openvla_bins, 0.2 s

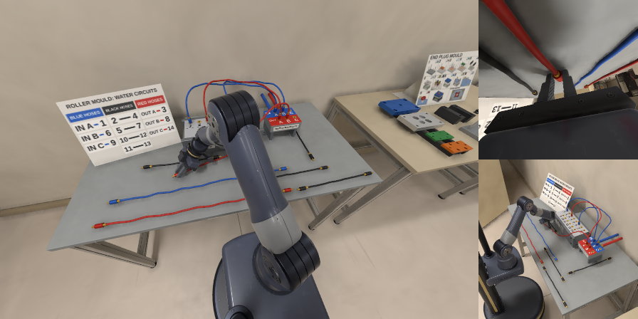R -279 62 738, -62 70 34, 47 68 -56, 19. Base. Head -11 50. Camera 1425, 0 -64 -77

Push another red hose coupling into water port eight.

128 128 128 128 128 128 1 128 128 128 128 128
